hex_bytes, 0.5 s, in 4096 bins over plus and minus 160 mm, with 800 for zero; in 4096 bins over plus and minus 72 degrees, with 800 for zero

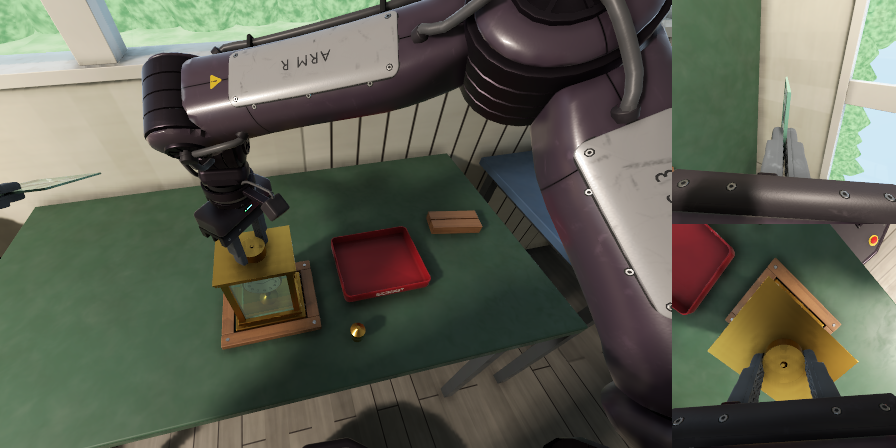R -144 402 312, 0 100 0, -50 0 -87, 42. L -448 271 303, -19 47 86, -10 -88 46, 2. Base. Head -8 48. Camera 602, 0 74 67, 100 0 0

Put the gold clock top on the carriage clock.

8017FF88E800800800B43800800800800800800F8D800800800800800
